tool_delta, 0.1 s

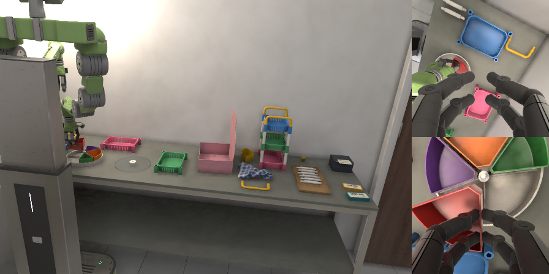R -784 769 1824, 1 100 7, -8 7 -99, 0, tips 18 -6 146, 18 7 146, -18 7 146, -18 -6 146. L -875 462 1941, 0 100 0, -26 0 97, 16, tips 18 16 147, 18 -16 147, -18 -16 146, -18 16 147. Base. Camera 1635, 2 35 94, 100 -5 0

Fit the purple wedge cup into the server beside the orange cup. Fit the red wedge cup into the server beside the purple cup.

R503502518t500515492i500477488m500478488r500523486 L500500500500500500501t500500499i500500500m500499501r500500500 B500500500
